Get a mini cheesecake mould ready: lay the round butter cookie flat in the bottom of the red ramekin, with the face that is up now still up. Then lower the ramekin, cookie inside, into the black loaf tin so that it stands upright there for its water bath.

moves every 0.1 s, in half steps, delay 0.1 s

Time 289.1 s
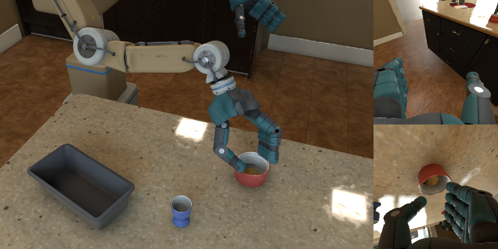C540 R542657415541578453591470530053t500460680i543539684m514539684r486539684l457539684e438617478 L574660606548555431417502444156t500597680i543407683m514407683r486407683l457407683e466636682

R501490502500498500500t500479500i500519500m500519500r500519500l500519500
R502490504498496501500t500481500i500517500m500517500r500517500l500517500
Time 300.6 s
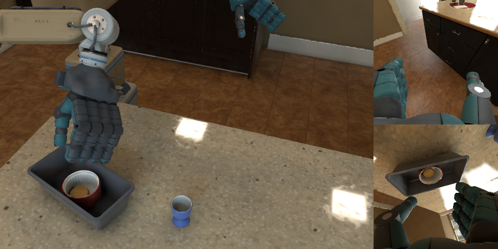C540 R439636405479579443572473436097t500437680i543560684m514560684r486560684l457560684e369585450 L574660606548555431417502444156t500597680i543407683m514407683r486407683l457407683e466636682

R509444533
R504462522
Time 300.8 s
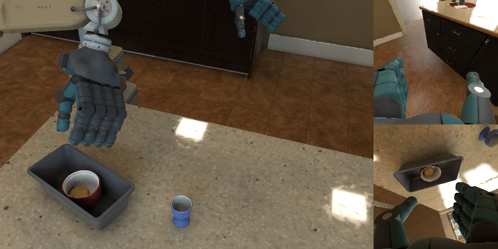C540 R440629410479579443572473436097t500437680i543560684m514560684r486560684l457560684e371580449 L574660606548555431417502444156t500597680i543407683m514407683r486407683l457407683e466636682

R501480513
hold
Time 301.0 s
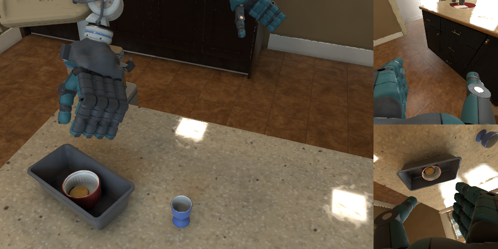C540 R441626411479580443572474436097t500437680i543560684m514560684r486560684l457560684e372578448 L574660606548555431417502444156t500597680i543407683m514407683r486407683l457407683e466636681

hold
R496494502
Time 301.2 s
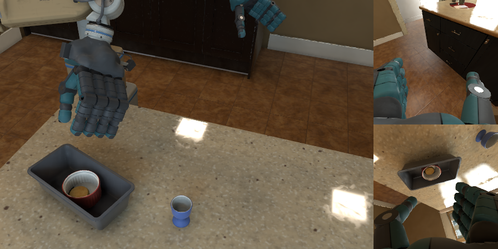C540 R441626411478580444572474436097t500437680i543560684m514560684r486560684l457560684e372578448 L574660606548555431417502444156t500597680i543407683m514407683r486407683l457407683e466636681

hold
hold
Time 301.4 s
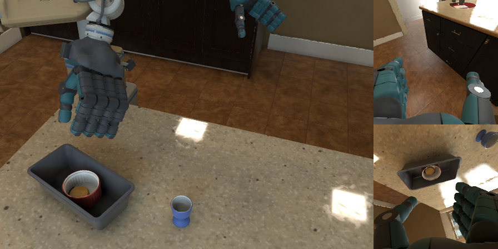C540 R441626411478580444572474436097t500437680i543560684m514560684r486560684l457560684e372578448 L574660606548555431417502444156t500597680i543407683m514407683r486407683l457407683e466636681

hold
hold
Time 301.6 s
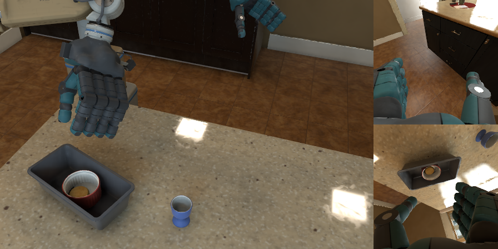C540 R441626411478580444572474436097t500437680i543560684m514560684r486560684l457560684e372578448 L574660606548555431417502444156t500597680i543407683m514407683r486407683l457407683e466636682

hold
hold
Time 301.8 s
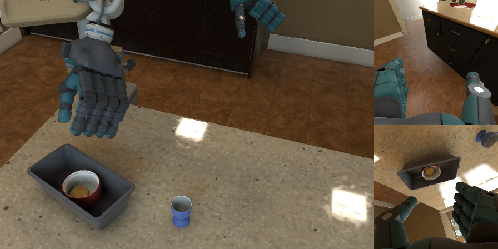C540 R441626411478580444572474436097t500437680i543560684m514560684r486560684l457560684e372578448 L574660606548555431417502444156t500597680i543407683m514407683r486407683l457407683e466636682

hold
hold
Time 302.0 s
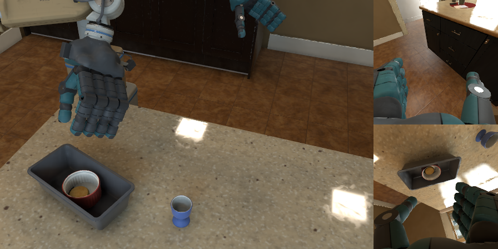C540 R441626411478580444572474436097t500437680i543560684m514560684r486560684l457560684e372578448 L574660606548555431417502444156t500597680i543407683m514407683r486407683l457407683e466636682

hold
hold
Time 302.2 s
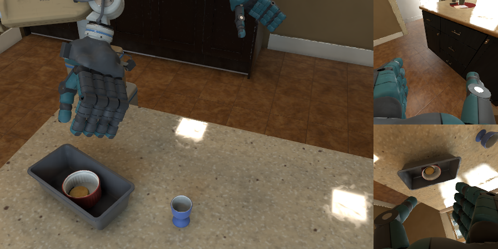C540 R441626411478580444572474436097t500437680i543560684m514560684r486560684l457560684e372578448 L574660606548555431417502444156t500597680i543407683m514407683r486407683l457407683e466636682

done
